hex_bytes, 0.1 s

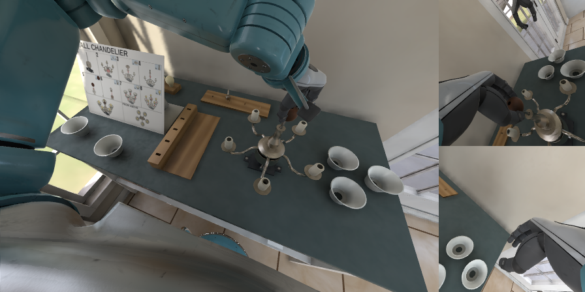R 526 199 198, 0 100 0, 35 0 94, 38, tips 15 20 124, 21 73 125, 4 73 125. L 169 238 259, 10 99 13, -84 16 -52, 30, tips 15 -21 124, 21 -66 125, 4 -67 125. Base. Head 20 56. Camera 506, 0 83 56, 100 0 0

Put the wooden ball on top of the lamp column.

80080080080080080099280080080080080080080080080080A815883800800800D5D800800800800800800800800800800800800800800
